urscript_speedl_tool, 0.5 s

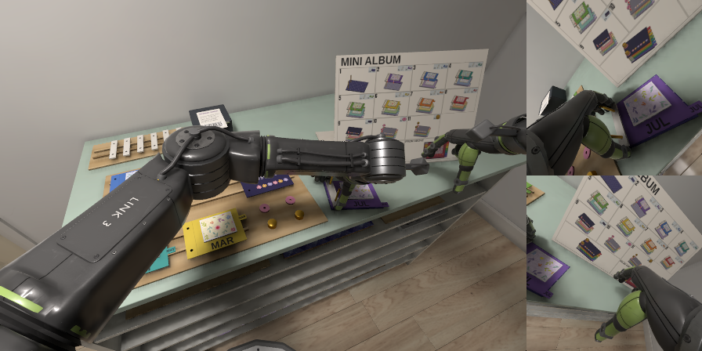R 416 374 381, 0 100 0, -3 0 100, 96, tips 15 -12 123, 24 106 124, 6 106 125, -10 40 66, -21 39 60. L 176 452 382, -12 99 -2, 10 -1 -99, 83, tips 15 1 124, 21 -99 126, 4 -94 126, -12 -94 122, -28 -94 107. Base. Head 6 46. Camera 1271, 0 72 70, 100 0 0

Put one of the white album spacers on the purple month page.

speedl(in_tool([0.000, 0.000, -0.001, 0.00, 0.00, 0.00]), a=5) # right
rq_move(0) # right
set_thumb([0.000, 0.003, 0.002]) # right
set_index([0.000, -0.003, 0.002]) # right
set_middle([0.001, -0.007, 0.000]) # right
set_ring([0.000, 0.000, 0.000]) # right
set_little([0.000, 0.000, 0.000]) # right
speedl(in_tool([-0.004, 0.000, -0.037, 0.00, 0.00, 0.00]), a=5) # left
rq_move(25) # left
set_thumb([-0.002, 0.032, -0.002]) # left
set_index([0.001, -0.028, -0.004]) # left
set_middle([0.000, -0.005, 0.000]) # left
set_ring([0.000, -0.006, 0.000]) # left
set_little([0.000, -0.004, 0.000]) # left
set_base([0.000, 0.000, 0.000])
set_head([0.00, 0.00])
